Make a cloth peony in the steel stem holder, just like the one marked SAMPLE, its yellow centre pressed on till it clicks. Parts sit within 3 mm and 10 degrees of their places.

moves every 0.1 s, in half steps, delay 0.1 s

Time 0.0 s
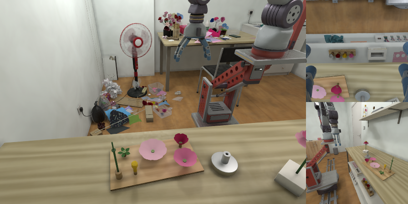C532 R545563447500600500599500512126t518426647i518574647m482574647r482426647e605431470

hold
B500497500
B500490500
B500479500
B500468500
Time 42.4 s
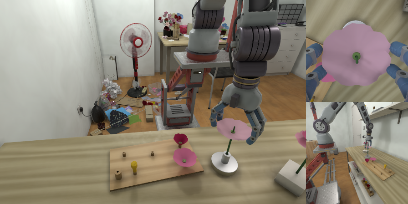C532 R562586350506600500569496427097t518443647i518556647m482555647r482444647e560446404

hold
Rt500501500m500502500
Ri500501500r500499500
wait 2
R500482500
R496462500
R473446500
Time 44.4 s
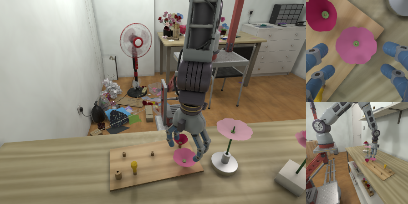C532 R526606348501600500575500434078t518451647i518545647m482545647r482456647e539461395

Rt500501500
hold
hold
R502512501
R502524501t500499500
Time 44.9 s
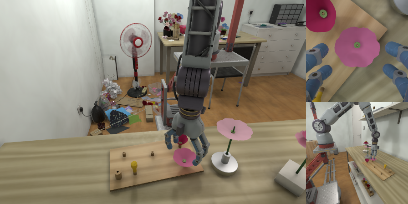C532 R526608348500600500576500434080t518452647i518548647m482548647r482452647e538464393

R504532502
R503530504
R501526503
R500518500
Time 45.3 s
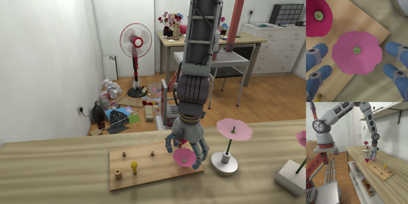C532 R526614348500600500576500434081t518451647i518548647m482548647r482452647e538468390

hold
hold
R500500500
Rt500504500i500497500m500497500r500503500
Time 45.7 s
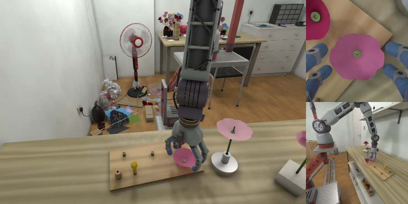C532 R526617348500600500576500434081t518451647i518548647m482548647r482452647e537470389

Rt500505500i500496500m500496500r500505500
Ri500496500m500495500
Rt500503500i500496500m500495500r500505500
Rt500503500i500495500m500495500r500505500
Rt500504500i500495500m500495500r500505500
Rt500505500i500500499m500495500r500500499
Rt500502500i500497500m500497500r500504500
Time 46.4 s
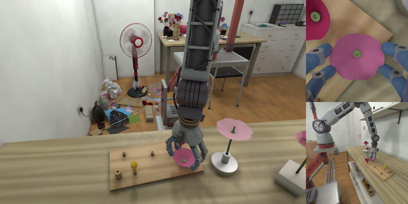C532 R526617348500600500576500434068t519458647i518542647m482541647r482459647e537470389

Ri500496500
Rr500504500
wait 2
R500488500
R500474500
R502448501
R504426500
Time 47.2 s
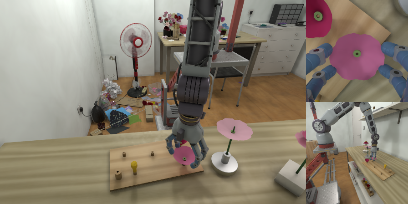C532 R527611348500600500575500434068t519458647i518542647m482541647r482459647e538465392

R513404500
R520394501
R526388502
R530390499
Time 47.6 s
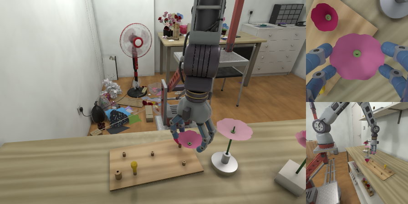C532 R530589348500600500575500434068t519458647i518542647m482541647r482459647e544450402

R546400501
R563414503
R589442503
R602472503
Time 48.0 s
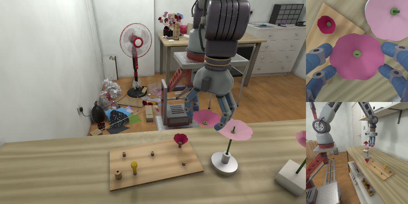C532 R541572349500600500575500434068t519458647i518542647m482541647r482459647e550441411

R597492505
R579500505
R551510502
R527516500
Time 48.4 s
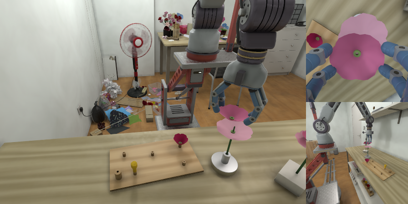C532 R559571350500600500576500434068t519458647i518542647m482541647r482459647e560438413

R511512501
hold
hold
hold
hold
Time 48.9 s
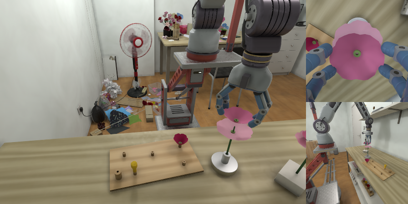C532 R561573350500600500575500434068t519458647i518542647m482541647r482459647e562439412

R499512497
R499522497
R501522498
R500514500
R500512500
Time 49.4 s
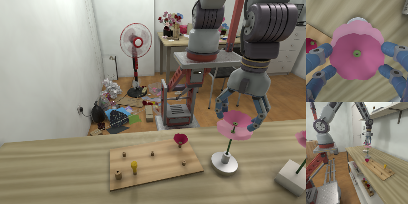C532 R562576350500600500575500434068t519458647i518542647m482541647r482459647e562441410

R500514500
R500516500
R501520498
R500520500
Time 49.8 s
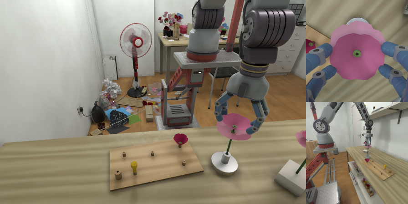C532 R562579350500600500575500434068t519458647i518542647m482541647r482459647e562442408

R500516500i500498500r500502500
R500510500t500501500i500499500m500499500r500501500
Rt500499500i500501500m500501500r500499500
hold
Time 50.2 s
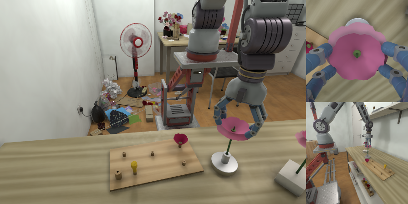C532 R562582350500600500575500434070t519457647i518543647m482542647r482458647e562444406

Rt500499500i500501500m500501500r500499500
Rt500498500i500501500m500501500r500499500
Rt500497500i500503500m500503500r500497500
hold
Ri500501500r500497500
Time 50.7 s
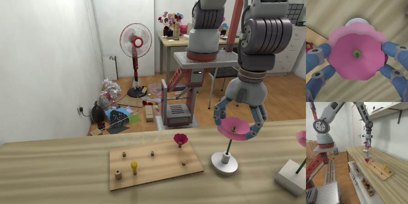C532 R562582350500600500575500434075t519454647i518546647m482545647r482455647e562444406

hold
hold
R500482500
R494462504
R468454518
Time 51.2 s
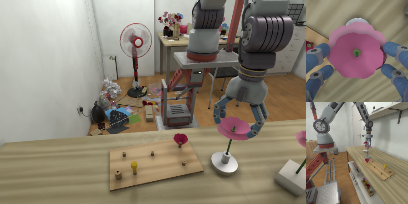C532 R562580350500600500575500434075t519454647i518546647m482545647r482455647e562443407

R441460532t500502500i500499500m500499500r500502500
R421480545t500505500i500495500m500495500r500505500
R411506551t500508500i500492500m500492500r500508500
R414538548t500505500i500495500m500495500r500505500
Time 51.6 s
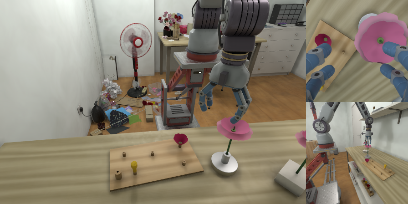C532 R546574358501600500576499434066t519459647i518541647m482541647r482459647e554437415

R425562540t500505500i500495500m500495500r500505500
R441584532i500495499m500495499r500505499
R452596527t500512498i500482497m500482497r500518497
R461600523t500501500i500499500m500499500r500501500
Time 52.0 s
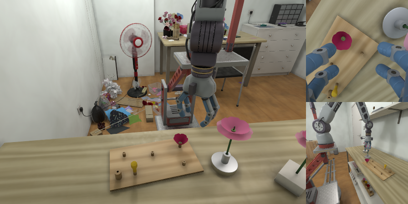C532 R534588365501600500576500434055t519464647i518535646m482535646r482465646e546441411

R462596521i500503501
R468578517499500502500
R477556513
R490528506
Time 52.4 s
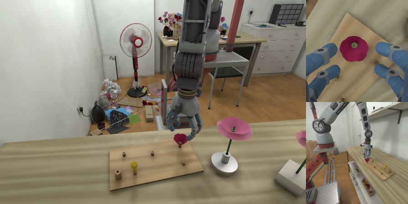C532 R526606369500600500576500435054t519465647i518535647m482535647r482465646e537454401

hold
hold
hold
R500516500
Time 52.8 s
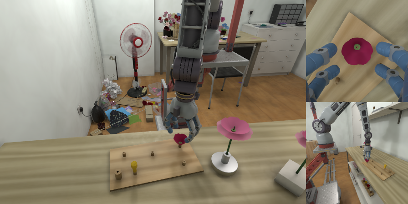C532 R526608369500600500576500435054t519465647i518535647m482535647r482465646e535457399

R498532499
R499536497
R500526500
hold
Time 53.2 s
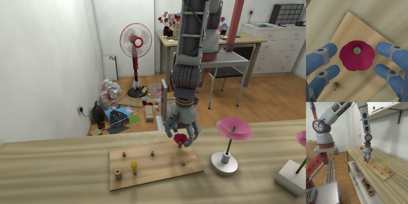C532 R525614369500600500576500435054t519465647i518535647m482535647r482465646e534461396

R500504500
hold
Rt500504500i500496500m500497500r500503500
Rt500505500i500495500m500495500r500505500
Rt500505500i500495500m500495500
